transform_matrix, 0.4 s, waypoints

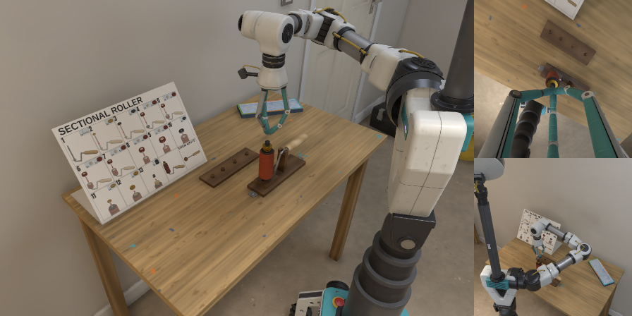R 406 -157 995, 0 0 -100, -43 -90 0, 0, tips 0 -5 199, 5 3 200, -4 3 200. Base. Camera 240 731 1555, 23 -77 -59, -96 -29 1
matrix: 0.902 -0.432 0.000 0.406 -0.432 -0.902 0.002 -0.157 -0.001 -0.001 -1.000 0.995; gripper: 0.000; thumb: 0.000 -0.005 0.199; index: 0.005 0.003 0.200; middle: -0.004 0.003 0.200
base: 0.000 0.000 0.000

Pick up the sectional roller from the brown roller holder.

matrix: 0.898 -0.440 -0.003 0.406 -0.440 -0.898 0.005 -0.157 -0.005 -0.003 -1.000 0.996; thumb: 0.000 -0.001 0.197; index: -0.001 -0.001 0.197; middle: 0.003 -0.001 0.197
base: 0.000 -0.001 0.000
